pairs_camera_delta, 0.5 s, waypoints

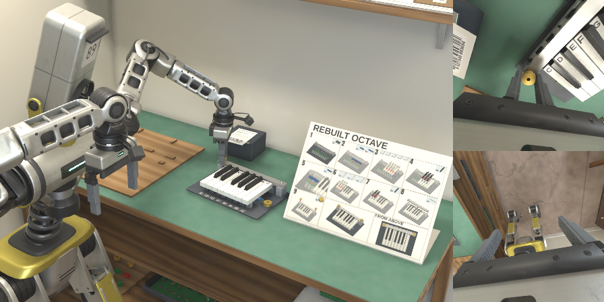R -237 95 1321, -2 89 46, -52 38 -77, 110. L -13 18 2082, -2 89 46, -19 45 -87, 25. Base. Camera 1033, 2 -89 -46

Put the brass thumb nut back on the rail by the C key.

R: position x=+0 y=+0 z=+0 | L: position x=+0 y=+1 z=+0 rotation rx=-1.8 ry=+60.2 rz=+31.6 grip=-25
